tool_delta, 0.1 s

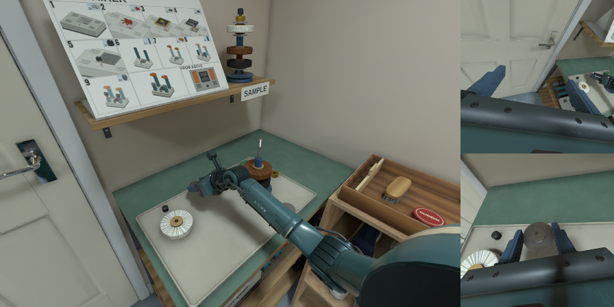R -121 484 559, -67 55 49, 59 0 81, 51. L -530 124 9, -24 48 85, 95 -5 30, 110. Base. Head -27 32. Camera 552, 0 53 85, 100 0 0

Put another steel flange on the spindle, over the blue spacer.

R514520454495501504490 L500500500 B500500500
